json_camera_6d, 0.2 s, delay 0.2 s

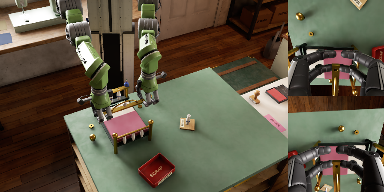R -179 87 1286, -4 72 70, -46 -63 63, 8, tips 18 -17 128, 18 8 127, -18 15 130, -18 -14 130. L 12 23 1362, -4 72 69, 46 63 -63, 8, tips 18 17 129, 18 -7 127, -18 -15 130, -18 15 130. Base. Camera 1117, 3 -73 -69
{"right": {"position": [-0.179, 0.087, 1.286], "rotation": [-0.889, 0.294, -0.351, -0.456, -0.633, 0.625], "gripper": 0.008, "thumb": [0.018, -0.017, 0.128], "index": [0.018, 0.008, 0.127], "middle": [-0.018, 0.015, 0.130], "ring": [-0.018, -0.014, 0.130]}, "left": {"position": [0.012, 0.023, 1.362], "rotation": [0.885, -0.300, 0.355, 0.463, 0.627, -0.626], "gripper": 0.008, "thumb": [0.018, 0.017, 0.129], "index": [0.018, -0.007, 0.127], "middle": [-0.018, -0.015, 0.130], "ring": [-0.018, 0.015, 0.130]}, "base": [0.000, 0.000, 0.000]}

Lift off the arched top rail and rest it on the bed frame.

{"right": {"position": [-0.181, 0.146, 1.338], "rotation": [-0.889, 0.294, -0.351, -0.457, -0.624, 0.634], "gripper": 0.008, "thumb": [0.018, -0.017, 0.128], "index": [0.018, 0.007, 0.126], "middle": [-0.018, 0.008, 0.126], "ring": [-0.018, -0.006, 0.127]}, "left": {"position": [0.010, 0.081, 1.415], "rotation": [0.885, -0.299, 0.357, 0.464, 0.619, -0.634], "gripper": 0.008, "thumb": [0.018, 0.017, 0.129], "index": [0.018, -0.007, 0.127], "middle": [-0.018, -0.007, 0.126], "ring": [-0.018, 0.008, 0.126]}, "base": [0.000, 0.000, 0.000]}
